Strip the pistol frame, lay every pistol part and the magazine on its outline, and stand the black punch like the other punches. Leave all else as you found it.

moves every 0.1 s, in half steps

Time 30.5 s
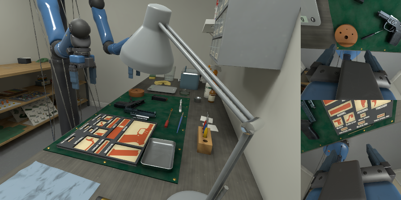C520 R427551426500600500462500408094e376517482 L473559525500600500462500408094e418517581

hold
B502496503
B509486512
B517473523
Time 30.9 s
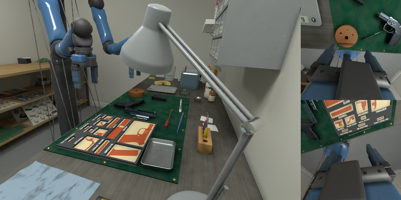C520 R431550425500600499464499407094e378517479 L474559525500600499464499407094e418517580

B523463530
B526459532
B525462531
B519470525
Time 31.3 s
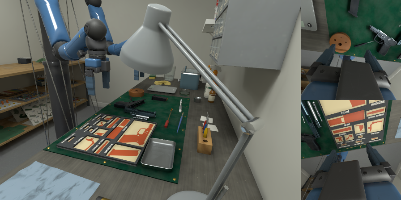C520 R450552410500600501473501404094e390517463 L483560514500600501473501404094e421517567

B511483515
hold
R493486519
hold
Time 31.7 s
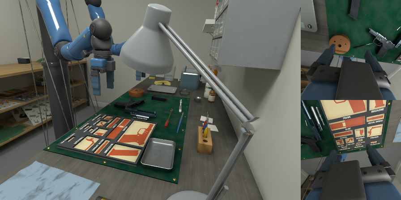C520 R452550411500600500475500403094e394517459 L484559516500600500475500403094e422517563

hold
hold
L504502488
hold
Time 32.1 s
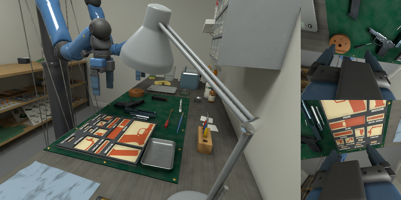C520 R452551410500600500475500403094e394517459 L484559514500600500475500403094e422517564

hold
hold
hold
hold
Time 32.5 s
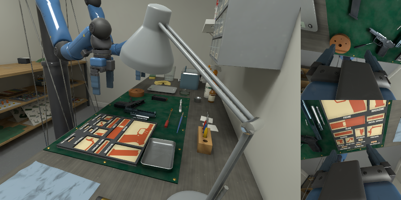C520 R452550411500600500475500403094e394517459 L483559516500600500475500403094e422517563

hold
hold
hold
hold
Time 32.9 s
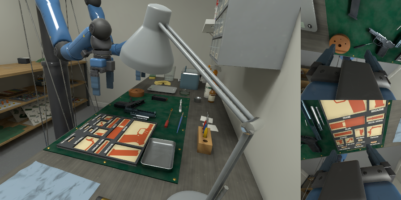C520 R452551410500600500475500403094e394517459 L484559515500600500475500403094e422517563

R502506521498500495500 L494504499496488503500
R506516541497502492500 L489510495492474507500
R510528564496502487500 L487516491487460512500
R515538580494502481486 L484520487485448517460
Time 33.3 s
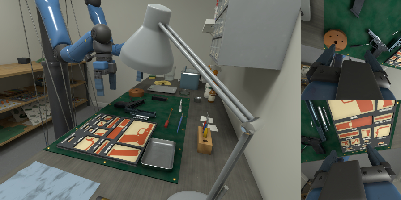C520 R454556421508600497474500404094e389521465 L481562513494600492499492400094e422517564

R515542589494502481500 L481524484482444518460
R517542590494502481500 L482522482483444516460
R517542590495504479500 L482522482483442516500
R514542590495504479500 L483522485483442516460
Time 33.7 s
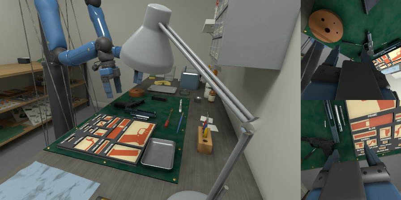C520 R458565441523597492471499404080e376526478 L478567509488596475543482412060e419519568

R514542590495502479500 L485520486482444518467
R515542589495502479500 L486520484482444518500
R516542587495502479500 L487522482483442516500
R515538584497502480500 L486522484483442516500
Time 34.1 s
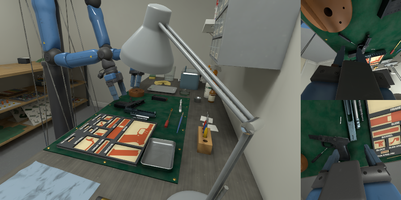C520 R461575461537592487469499405080e363528485 L474572505491590458579480442034e414522573

R513530567497502485500 L488522485483444516500
R508522547497502489500 L488522485483444516500
R503512524 L488522485482442518500
L489522486482442518500
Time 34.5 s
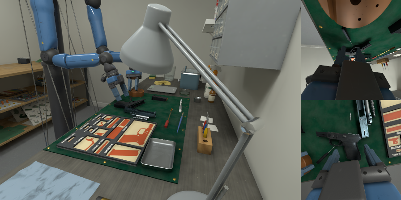C520 R463579470543589485468499405080e358528486 L472577502502583444598487484034e405525579

L489520486483444516500
L491520487484446514500
L494516490486456513500
L495510493490468511500
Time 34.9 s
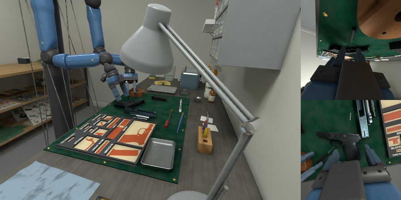C520 R463579470543589485468500405080e358528486 L470581499515577438598499522034e398527583

L497506496495484504500
hold
L500500500
L500500500500500500500
hold
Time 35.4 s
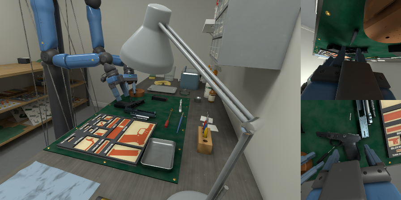C520 R463579470543589485468500405080e358528486 L470582499517577438597500526034e397527584

hold
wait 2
R501500498 L498498499
L499498497
hold
